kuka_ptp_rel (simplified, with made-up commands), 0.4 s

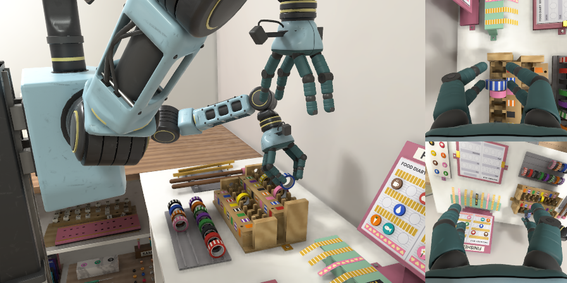R joints -11 133 36 104 -44 95 125, 392 -268 416, 0 0 -100, 0 100 0, 112, tips 19 -66 131, 19 66 131, -19 66 131, -19 -66 131. L joints 59 1 -48 68 63 -86 35, 540 -91 166, 1 -51 -86, -97 19 -13, 29, tips 19 23 130, 19 -22 130, -19 -27 131, -19 27 131. Torso joints 709. Base. Camera -15 -735 532, 44 85 -30, 88 -47 -3

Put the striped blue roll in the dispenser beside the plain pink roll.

L: PTP_REL {A1 -2.20, A2 0.10, A3 -1.13, A4 -1.18, A5 -1.34, A6 2.83, A7 -1.93}
L: GRIP(28.8)
